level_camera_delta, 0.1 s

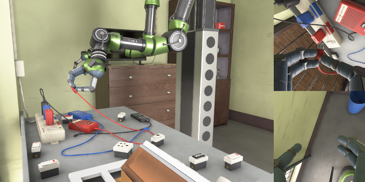R -404 97 1527, -51 86 6, 56 27 78, 78, tips 0 -48 145, 12 47 147, -12 47 147. L -239 121 805, -63 70 -34, 77 52 -36, 4, tips 0 11 129, 12 -13 131, -12 -7 130. Base. Camera 1003, 0 16 99, 100 0 0

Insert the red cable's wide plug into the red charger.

R500500500500500500499t500500500m500501500 L467481488462520509497t500484489i500514492m500512492 B500500500
